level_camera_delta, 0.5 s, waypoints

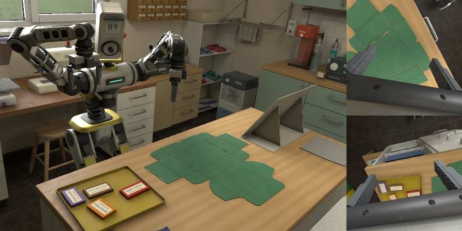R -319 437 1248, 0 100 0, 71 0 70, 110. L 45 484 1336, 1 100 -1, 7 1 100, 105. Base. Camera 756, 3 40 92, 100 -8 0

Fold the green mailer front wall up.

R500500500 L580564487496395500496 B500500500
